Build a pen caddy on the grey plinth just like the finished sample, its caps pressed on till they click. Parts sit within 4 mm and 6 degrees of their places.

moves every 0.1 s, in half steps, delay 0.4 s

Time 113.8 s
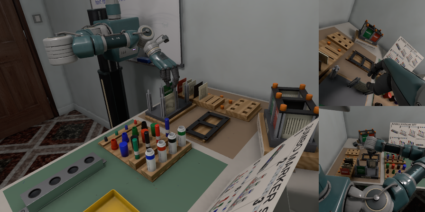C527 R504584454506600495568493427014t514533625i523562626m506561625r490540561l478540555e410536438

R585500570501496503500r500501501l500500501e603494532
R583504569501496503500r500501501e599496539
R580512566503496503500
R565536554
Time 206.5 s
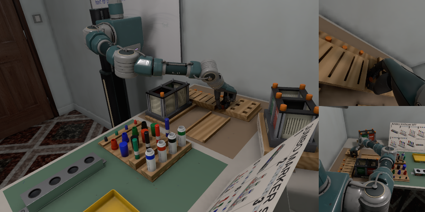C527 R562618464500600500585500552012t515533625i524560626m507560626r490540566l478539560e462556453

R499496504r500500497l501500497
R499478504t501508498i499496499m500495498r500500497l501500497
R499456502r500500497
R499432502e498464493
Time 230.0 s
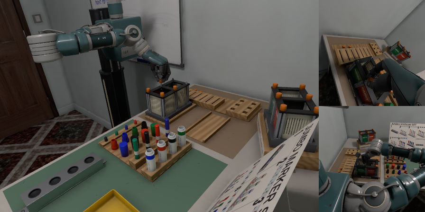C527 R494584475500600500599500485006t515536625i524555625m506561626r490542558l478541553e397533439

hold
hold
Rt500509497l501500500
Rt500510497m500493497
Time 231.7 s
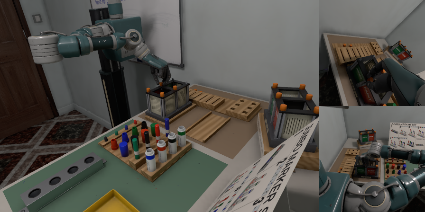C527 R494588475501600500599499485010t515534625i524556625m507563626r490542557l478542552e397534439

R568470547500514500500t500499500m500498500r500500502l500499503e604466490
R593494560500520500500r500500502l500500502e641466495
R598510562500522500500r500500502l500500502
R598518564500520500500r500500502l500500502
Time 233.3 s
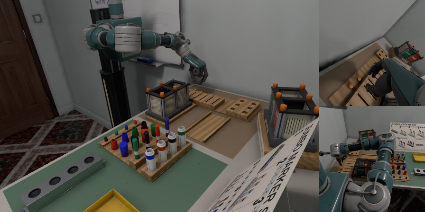C527 R541603505499600500588501453024t515527624i524566625m507567625r490540566l479539560e467534454

hold
R499500502500502500500
hold
hold
hold
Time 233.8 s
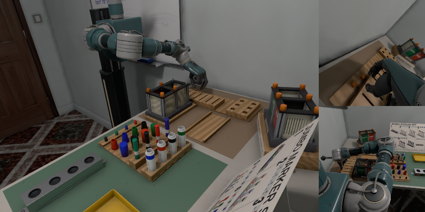C527 R541609505500600500588500453024t515527624i524566625m507567625r490540566l479539560e467540455

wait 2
R515506510
R528514517e525504520
R525524518
R511528511
R500530504
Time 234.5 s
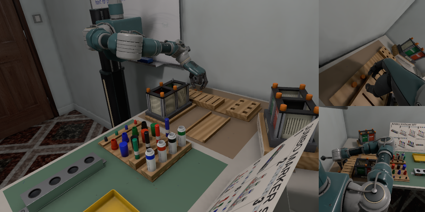C527 R541610505500600500588500452024t515527624i524566625m507567625r490540566l479539560e467541455

R500528500
R499518502
hold
hold
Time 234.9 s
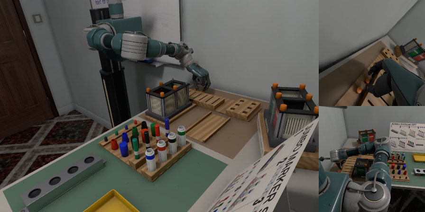C527 R545614508500600500588500452024t515527624i524566625m507567625r490540566l479539560e471543458

hold
Rt500503500i499497500m500497500
Rt500505500i499495500m500495500
Rt500505500i500495500m500495500
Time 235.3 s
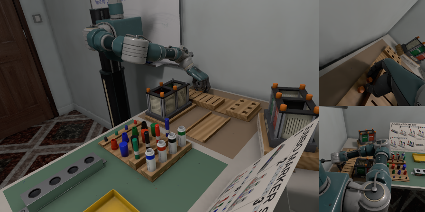C527 R545618508500600500588500452024t515527624i524566625m507567625r490540566l479539560e471545458

Rt500505500i500495500m500495500
Rt500505500i500495500m500495500
Rt500505500i500495500m500495500
Rt499500500i500494500m499500500
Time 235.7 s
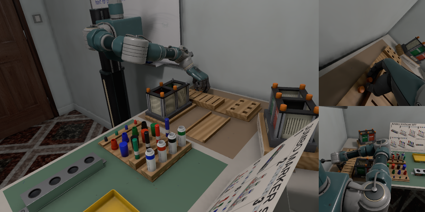C527 R545618508500600500588500452017t515530624i523563625m507563625r490540566l479539560e471545458

Rt500505498i499498499m499498499
Rt501510497i499497498m500496498r500500497l500500498
Rt501508498i499500499m500497499l500500497
R499496502t501506498i500498499r500500497
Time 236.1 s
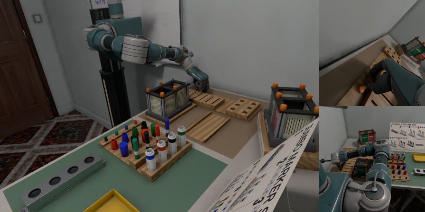C527 R545618508500600500588500452010t515533625i524558626m507559626r490540566l479539560e471545458

R499482502i499497499r500500497l501500497
R499462502
R499446502
R499432502r500501498l500501499
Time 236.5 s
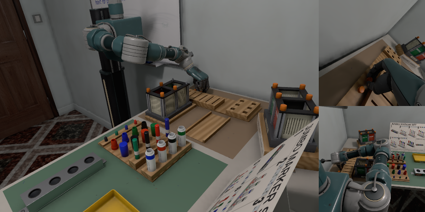C527 R545618508500600500588500452009t515535624i524559626m506559626r490540563l479539557e471545458

R500416500i500496499l500501499e491442495
R495404496498498499500l500501499
R482404478498492499500r499501499l500501499
R469416458499486502500t501506498m500497498l500501499
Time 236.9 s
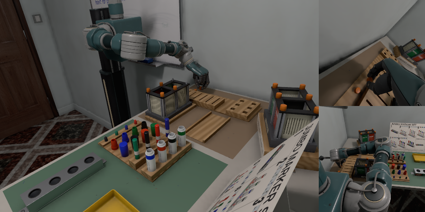C527 R545609508500600500588500452009t515535624i523559626m506559626r490540561l479539555e471542458

R455438436499480502500t501507498m500496498r500501499l500501499
R446456427500476500500r500501499e397482444
R442468421500474500500r500501498l500500499e387488447
R443470419500474500500t500508498i499496498l500500499
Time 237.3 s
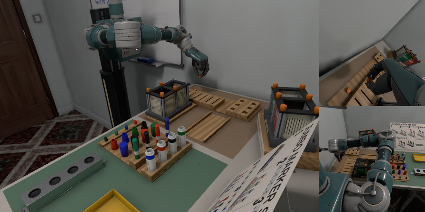C527 R543591505500600500589499455008t515535624i524558626m506559626r490541559l479541554e467531455

R444476421499474502500
R450486428499478502500r500501499
R464510453500484500500
R483530477500492500500
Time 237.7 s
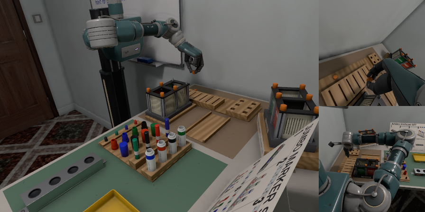C527 R532582489500600500596500471008t516535624i524558626m506558625r490542558l478541553e447526444

R495526496
R500510500
hold
hold
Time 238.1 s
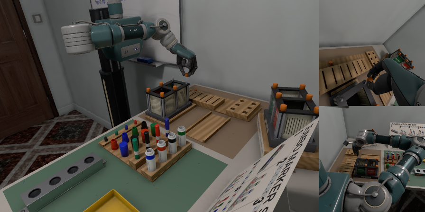C527 R523581476501600500599499485008t515535624i524558625m506558625r490543557l478541552e428528438

hold
hold
hold
hold
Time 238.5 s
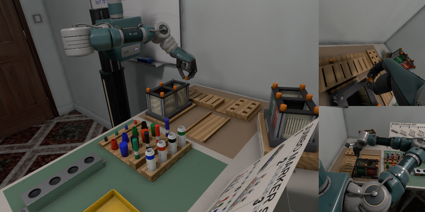C527 R523583475500600500599500485008t515535624i524558625m506558625r490543557l478541552e426530438

R500508504
R500518506
R500524506
R499522504e500506500
R499514502
hold
Rt502508498i499496499
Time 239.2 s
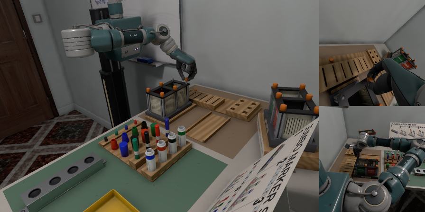C527 R523585475500600500599500485008t515535624i524558625m506558625r490543557l478541552e427531438

hold
hold
hold
hold
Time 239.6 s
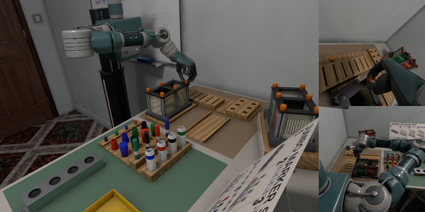C527 R523588475500600500599500485008t515535624i524558625m506558625r490543557l478541552e427531438

hold
Rt500504499i499498499m500498499
Rt499500500i500499500m500499500
R501498503t500499500i500501500m500501500
R501496503t500499500i500502500m500502500
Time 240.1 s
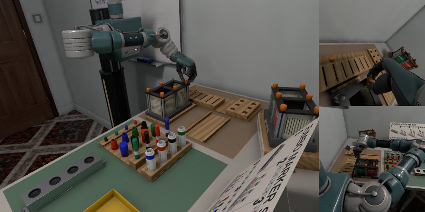C527 R523588475500600500599500485008t516535624i524558625m506558625r490543557l478541552e427531438

R499494504t500498500i500503500m500503500
R499490504t500497500i500503500m500503500
R499472504t500494500i500506500m500506500r500499502l500500502
R502456507r500497504l500500503
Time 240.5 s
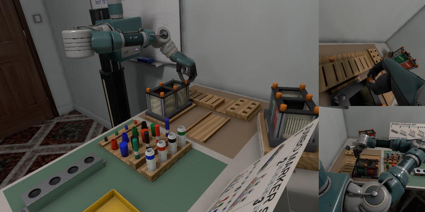C527 R523588475500600500599500485011t516533625i524559625m506559625r490543557l478541552e427531438

R510458531500506500500m500504500r500498506l501498505
R520478561500512500500t499499500r500499504l500499503
R528506585499516502500i500501500e582486520
R531528593499516502500r500500502l500500502e595494527
